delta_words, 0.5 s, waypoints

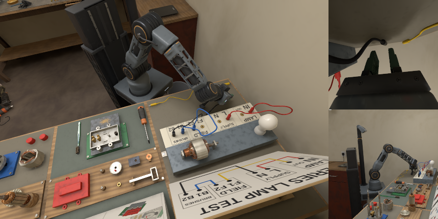R 265 598 492, 69 61 40, -49 -1 87, 28. Base. Camera 643, -6 82 57, 100 8 0

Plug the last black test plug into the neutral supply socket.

R right 7 down 14 away 9 ccw 6 B500500500
